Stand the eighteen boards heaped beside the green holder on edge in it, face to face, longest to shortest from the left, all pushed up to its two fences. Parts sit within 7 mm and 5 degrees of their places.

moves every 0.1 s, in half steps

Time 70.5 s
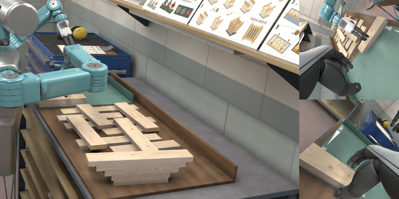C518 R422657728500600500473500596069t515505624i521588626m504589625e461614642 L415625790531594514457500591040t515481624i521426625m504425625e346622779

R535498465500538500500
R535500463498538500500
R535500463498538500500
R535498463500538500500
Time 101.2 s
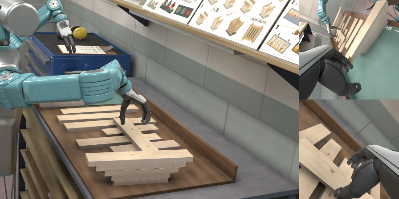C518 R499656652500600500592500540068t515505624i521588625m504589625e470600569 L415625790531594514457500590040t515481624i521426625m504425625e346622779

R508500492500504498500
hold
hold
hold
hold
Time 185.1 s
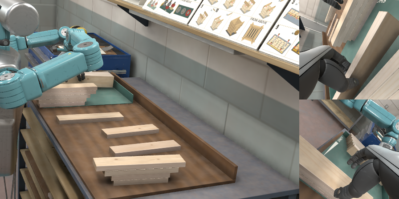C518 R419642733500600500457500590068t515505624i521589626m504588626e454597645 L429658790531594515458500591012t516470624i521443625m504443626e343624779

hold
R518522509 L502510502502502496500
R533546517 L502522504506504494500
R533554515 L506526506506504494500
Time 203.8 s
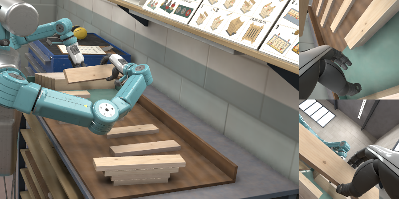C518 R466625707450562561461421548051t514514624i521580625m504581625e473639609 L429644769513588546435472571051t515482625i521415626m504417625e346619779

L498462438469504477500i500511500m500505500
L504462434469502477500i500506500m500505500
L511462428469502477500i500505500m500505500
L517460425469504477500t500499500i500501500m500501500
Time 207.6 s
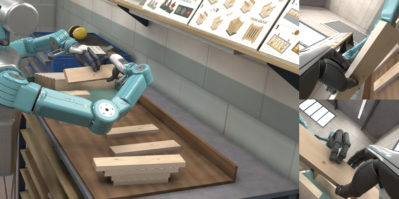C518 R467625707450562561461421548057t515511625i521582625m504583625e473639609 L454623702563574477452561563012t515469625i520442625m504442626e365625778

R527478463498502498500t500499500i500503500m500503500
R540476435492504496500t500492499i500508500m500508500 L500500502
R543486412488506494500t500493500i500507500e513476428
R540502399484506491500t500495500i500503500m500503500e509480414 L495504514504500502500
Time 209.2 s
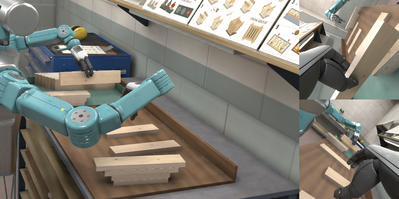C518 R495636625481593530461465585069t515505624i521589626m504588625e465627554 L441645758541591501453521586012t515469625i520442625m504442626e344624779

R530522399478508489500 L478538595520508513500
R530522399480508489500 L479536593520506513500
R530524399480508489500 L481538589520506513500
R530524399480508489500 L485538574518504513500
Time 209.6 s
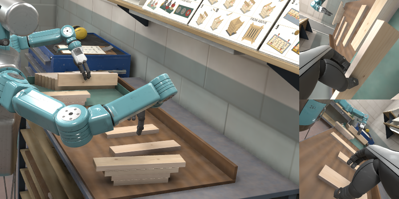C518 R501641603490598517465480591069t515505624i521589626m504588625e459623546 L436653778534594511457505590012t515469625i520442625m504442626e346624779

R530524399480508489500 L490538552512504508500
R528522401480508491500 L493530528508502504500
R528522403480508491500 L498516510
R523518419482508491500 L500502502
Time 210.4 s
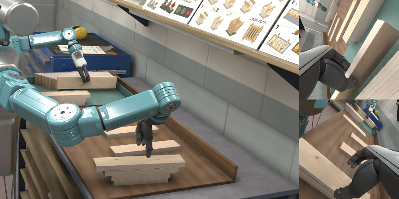C518 R509647575500600500471500596069t515505624i521589626m504588625e455621541 L435658783531594515458500591012t515469625i520442625m504442626e347625779

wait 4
L500498500
hold
hold
Lt501482495i500514495
hold
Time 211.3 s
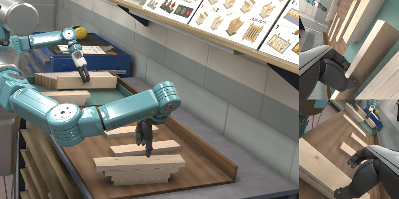C518 R509647575500600500471500596069t515505624i521589626m504588625e455621541 L435658783531594515458500591012t515469625i521443626m504442626e347625779

R508514502 L500502500
R524538507 L502508502500500498500
R530552507e515508517 L504518504500502496500
R524550505 L504524506502502496500
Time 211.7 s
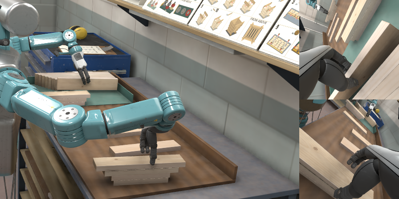C518 R514655576500600500471500596069t515505624i521589626m504588625e457623544 L436660784533593514458500591012t514469625i522444626m504442626e347625779

R512532502 L504522508502502496500
R504514502 L508514506t503481494i498512495
L512508504
L510504504
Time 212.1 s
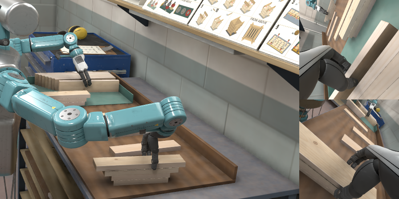C518 R515658577500600500471500596069t515505624i521589626m504588625e458624545 L437663785534593515459501591012t514469625i520443625m504442626e348627779

L506502504
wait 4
R502502500
hold
hold
R502500500
hold
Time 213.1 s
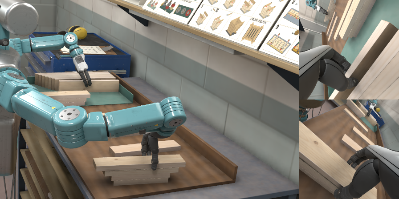C518 R515658577500600500471500596069t515505624i521589626m504588625e458624545 L438663785534593515459500591012t515469625i520443625m504442626e349627779

hold
Rt500505500i500496500m500495500 L504498504t501490498i500507498m500502499
R502502502 L504496502502498500500t499500500i500501500m500501500
Rt500505500i500496500m500495500 L504494500510494502500t500501500i500499500m500499500
R500502500t500505500i500496500m500495500 L504494496520490509500t499501500i500498500m500498500
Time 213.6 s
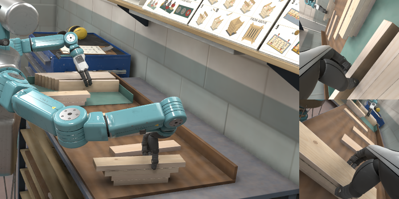C518 R515658577500600500471500596060t515509624i521585626m505584625e458624545 L438663785533593518458497591015t515471625i521442626m504441626e349626779

Rt500505500i500495500m500495500 L504492492528488513500t500501500i500498500m500498500
Rt500504500m500498500 L504492490529486515500t500502500i500497500m500497500
Rt500499500i500495500m500501500 L504494490531486515500t500507499i500491500m500492500
Rt501507499m500497499 L504494490531486517500t500511499i500486500m500487500e522486501
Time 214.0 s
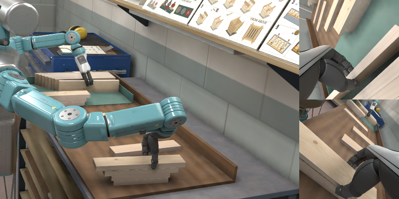C518 R515658577500600500471500596056t515511624i521581626m504582626e458624545 L438661785520589540451474583022t515474625i521438626m504437626e351625779

Rt502523497i500487498m500491498 L504492490531486517500t500514499i500482499m500484499
Rt503537491i499478496m500487497 L504492492533486515500t500516499i500482499m500482499
Rt503539490i499475495m500486497 L502498492533486515500t500510500
Rt503540489i499474494m500484497 L502502494531486517500
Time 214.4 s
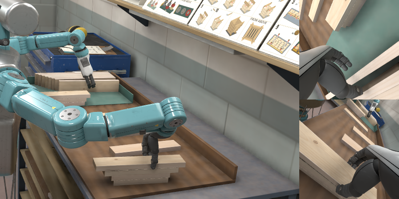C518 R515659577500600500471500596052t515513624i521580625m504580625e458624545 L439659784505578562447449568059t515491624i521417625m504416625e358623779

R500498500 L502508498531486517500
R500490502502500500500 L500512500531486515500
R495466514m500485496 L498512502524488513500
R489446530506498502500 L496510504516492509500
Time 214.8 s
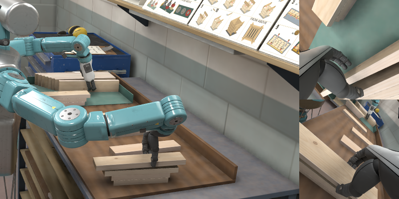C518 R515656578500600501471499596051t515513624i521580625m504580625e458623545 L438661784490563577448431550063t515492625i521415625m504414625e365623778

R478446555510496506500 L494508508
R471458577512494508500 L494506510502500502500
R467470591514492509500 L493504518500500502500
R464478595518492509500 L495502526
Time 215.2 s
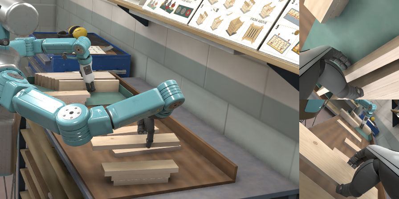C518 R509646593495600508467490594051t515513624i521580625m504580625e460623547 L437662787487560579449428547063t515492625i521415625m504414625e365624778

R462484597518494509500e510508510 L495502530
R462484595516494509500e510506512 L495502528
R469486577514494509500e511504514 L495500524
R480490555512496506500 L495498520m501501501
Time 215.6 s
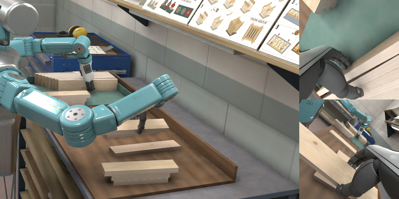C518 R501643612489598519464478591051t515513624i521580625m504580625e462625549 L436662792487560579449428547063t515492625i521415625m504414625e363624778

R491496530 L498500510
R496498510 Lm500501500
Li501500501
L500500502
hold
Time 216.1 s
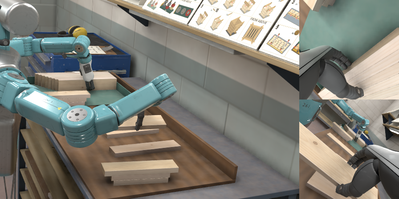C518 R500642616487597521464475590051t515513624i521580625m504580625e462625550 L435662794488560579449428547063t515492625i521414626m504414625e363624779

R498498506502498502500 L498490492498500498500t500495500i500499500
R493496520504498502500 L497474474494500496500t500489500m500501500
R484494543508496504500 L493462460486502491500t500498500i500501500m500501500
R473488569512494506500 L486462455481502485500t501494500i500506500m500504500
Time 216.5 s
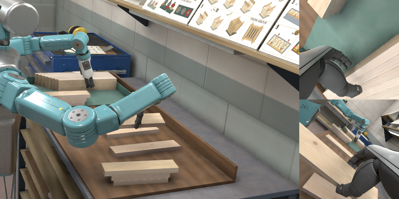C518 R498642621485596524463472588051t515513624i521580625m504580625e463626552 L435658789490565576447432551056t515485625i521414626m504415625e362622779

R467484589514494507500 L480464457475502481500t500498500i500504500m500505500
R462484597516494509500t502540488 L473466459469502479500t500497500i500508500m500506500
R462484599518494509500e521514541 L471466459467502477500t500497500i500505500m500505500
R462484601518492509500e522512547 L471468459469502477500t500497500i500505500m500505500
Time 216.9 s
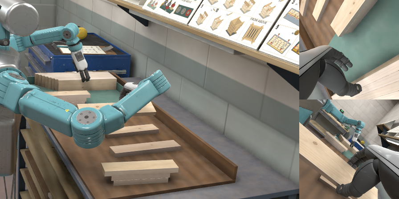C518 R490638641479592534460460583051t514513624i521580625m504580625e468629560 L430651779502579561439453564047t515483625i521422626m504421625e351620780

R462482601518492509500 L474468457469502479500t500499500m500501500
R462484601518492511500 L478468455469504479500t500493499i500506499m500503500
R462484599518494511500 L484466453469504477500t500499500i500502500
R462484599516494509500e518514565 L490464450467502477500t500495499i500504499
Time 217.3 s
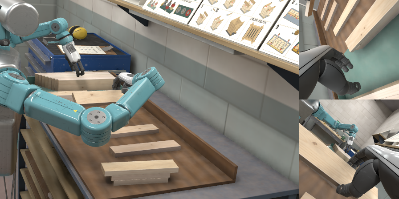C518 R482634663470585543459448575051t514513624i521580625m504580625e472633572 L426644769518589542435479573038t515478624i521426625m504425625e338618779

R462484601516492509500e515512569 L498462446467502479500t500502500i500499500
R462484601518492509500e511514574 L508460442469502479500t500502500
R462484601518494509500e507516576 L516456437469504477500
R462484599518494509500e503514580 L522454433469504477500
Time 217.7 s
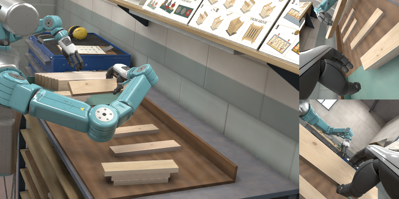C518 R474631685462577551459437566051t514513624i521580625m504580625e475636588 L428635755533592520435507576039t515480624i521426625m504425625e333617778

R462484599518494509500e499514584 L529454429469502477500
R462484601518494509500e493512588 L533452427469502477500
R464486599518494509500e487508590 L535450425469504477500
R464484595516494509500 L537450425469504477500
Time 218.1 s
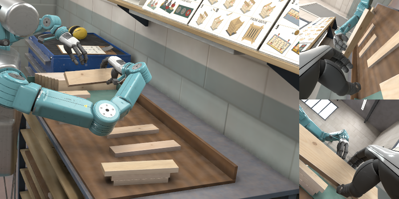C518 R465627707455568558460427555051t513513624i521580625m504580625e474638607 L435625739548588499440534572040t515480624i521426625m504425625e336618778

R469488579514494507500 L537454425469504477500
R480492555510496504500 L533456429471502477500e526504505
R491494530 L526464441475502481500e524500503
R496496510 L518474457482502487500e518500503
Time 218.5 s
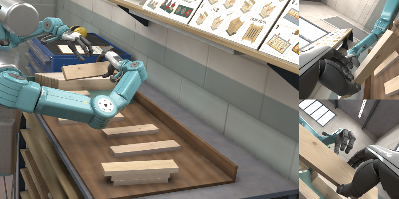C518 R461625720450562561461421548051t513513624i521579625m504580625e470638620 L442615724560577481448557564040t515480624i521426625m504425625e343618779

L511486476490502492500
Rt505540488
hold
L500500500
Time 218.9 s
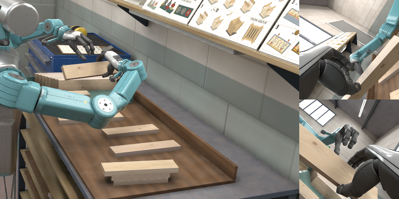C518 R460625720451562561461422548051t514513624i521580625m504580625e470638620 L444613720563574477451561561040t515480624i521426625m504425625e344618779

hold
Lt500498500i500502500m500503500
L504508496t500495500i500504500m500505500
L508520490i500504500m500505500
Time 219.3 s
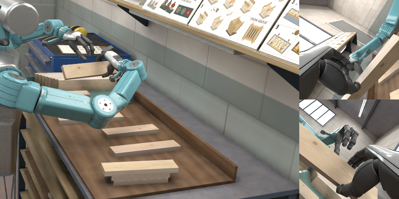C518 R460625720451562561461422548051t514513624i521580625m504580625e470638620 L444614720563574477450561561034t515477624i521428625m504429625e345619779

L515534481t500496500i500504500m500505500
L521542475502502498500t500496500i500504500m500505500
L519538477i500504500m500505500
L511526484t500496500i500504500m500505500
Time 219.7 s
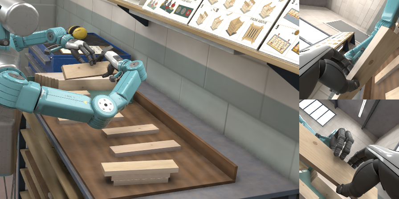C518 R461625720451562561461422548051t514513624i521580625m504580625e470638620 L448622715563574477451561563024t515473624i521433625m504435625e349621780

L504512492t500496500i500504500m500505500
Lt500496500i500504500m500505500
Lt500496500i500504500m500505500
Lt500501500i500505500m500505500
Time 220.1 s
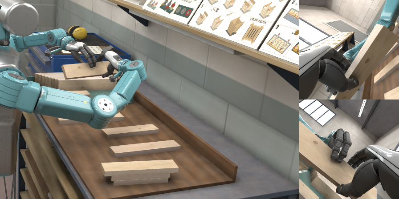C518 R461625720451562561461422548051t514513624i521580625m504580625e470638620 L448623714563574477452561563016t515470625i521438625m504440626e350622780

L500500500i500505500m500501500
Li500505500
Li500505500
hold
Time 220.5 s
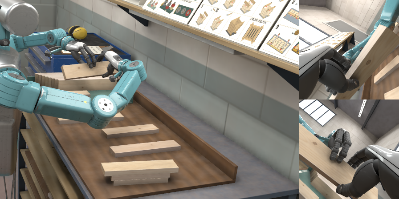C518 R460625720451562561461422548051t514513624i521580625m504580625e470638620 L448623714563574477452561563016t515473625i521443626m504441626e350622780

Lt500492499i499503499m500503499
Lt501485496i499506497m500505498
Lt502480494i499509495m500506497
L500502502t502483495i499510496
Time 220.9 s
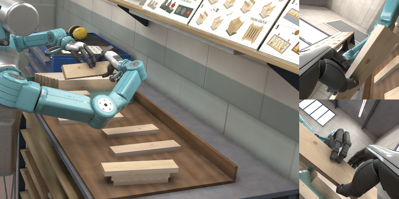C518 R460625720451562561461422548051t514513624i521580625m504580625e470638620 L448623714563574477452561563012t515469624i521443625m504442625e350622780

Lt501483495i499512496m501507498
hold
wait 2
Rt503531493i500480497m501489498
R500498498t501511499i500493499m500496499
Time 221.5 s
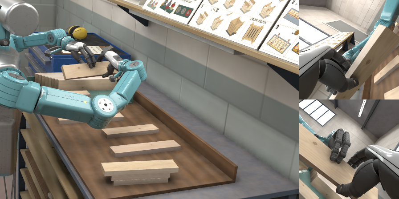C518 R460625720451562561461422548052t514513624i521580625m504580625e470638620 L448623715563574477452561563012t515470624i520443625m505443626e349622780

Rt500499500i500501500m500501500
R504496496t500499500i500501500
R512486488t500499500i500502500m500502500
R523476479t500499500i500502500m500503500
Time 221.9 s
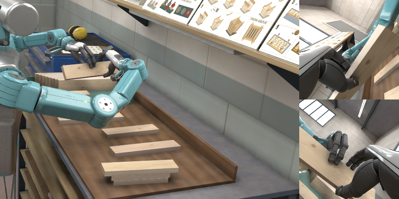C518 R462623718450562561461421548056t514510624i521582625m504582625e471638619 L448623715563574477452561563012t515470624i520443625m505443626e349622780

R527472473t500495500i500506500m500506500 L500502502502500500500
R525474475t501492500i500509500m500508500 L500504510504502502500
R513490482496502498500t501495500i500506500m500505500 L497514534508504504500
R502512488490504494500i500501500m500501500 L492526558514506509500
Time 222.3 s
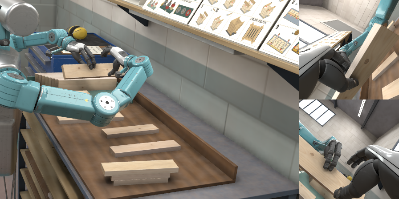C518 R466620713452564560461423550070t515504624i521589626m504589625e472635616 L448626720561576479451557566012t515470624i520443625m505443626e348622780

R492532488482506489500t500501500 L487536580520506513500
R487544481475508485500t500501500e513486460 L487542592523508515500
R485552477469510481500e514478456 L486546598525510517500
R485556477469510481500e511476462 L486546600525510517500
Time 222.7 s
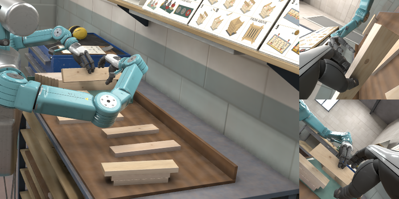C518 R464630709464579549456439566068t515505624i521588626m504588625e475632609 L445635740551585489451540577012t515470624i520443625m505443626e344622779

R485556477469510481500 L484546599525510517500
R485556477467510481500 L484546599525510517500
R485556477467510481500 L486546600525510517500
R485556479467510481500 L486548600525510517500
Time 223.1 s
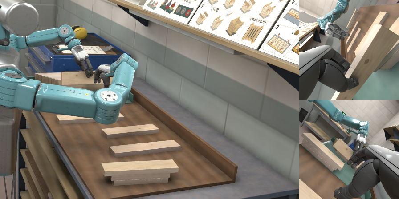C518 R461643704479593531455463581068t515505624i521588626m504588625e476627603 L441646761540592501454520586012t515470624i520443625m505443626e345623779

R485556479469510481500 L486548596525508517500e522496503
R485558479469510479500e502466498 L489548588525508515500
R487556479469510481500 L492544568520506511500
R487550479471510483500 L494540544514504509500
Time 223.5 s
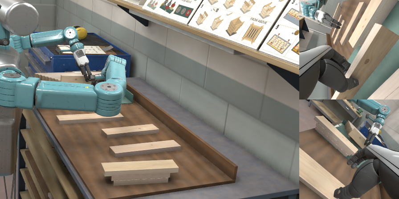C518 R459655699494599509458489590068t515505624i521588626m504588625e477620603 L438656778532594512458503591012t515470624i520443625m505443626e348623779

R489540486478508487500 L497526522
R494524492486504491500
R496512494492502496500 L500500500
hold
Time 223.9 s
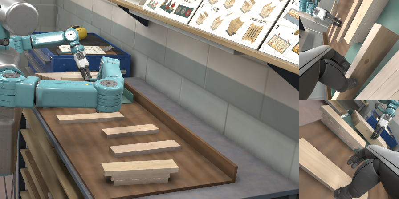C518 R458660696500600500461500592068t515505624i521588626m504588625e477618604 L438658780531594514458500591012t515470624i520443625m505443626e349624779

hold
hold
R512526508500498500500 L500510502500500496500
R523552515 L502522504502500492500i500510496m500507496
R522556513 L508524508502500492500
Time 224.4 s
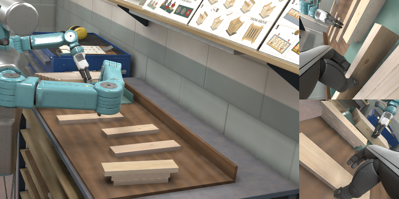C518 R460665698500600500461500592068t515505624i521588626m504588625e476621606 L439660780533593515458500591012t515470624i520443625m505443626e348624779

R512540506 L510520508500502494500
R504522502 L512512504500502496500
L512506504
hold
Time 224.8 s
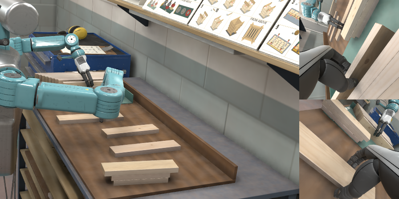C518 R462671699500600500460500592068t515505624i521588626m504588625e476625607 L441663782536592515459501591012t515470624i521443625m504443625e349626779

hold
hold
Rt500502500i500498500m500497500 L502500504t501487496i500508497m500505497
R502502500t500505500i500496500m500495500 L502496506502498500500t500495499i500503499m500502499
Rm500495500 L502494504510494504500t500501500i500499500m500499500
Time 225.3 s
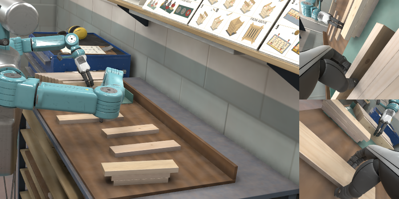C518 R462671699500600500460500592062t515508624i521585626m504585625e476625606 L441663782535592516458500591013t516471625i521443625m504442625e349625779

Rt500504500i500496500m500495500 L504494498520490509500t499501500m500499500
R500500500t500504500i500496500m500495500 L506492494528488513500t499502500i500498500m500498500
Rt500504500i500496500m501500500 L504492490529486515500t500502500i500498500m500498500
Rt500504500i500495500m500501500 L504492490531486517500t500505500i500493500m500493500
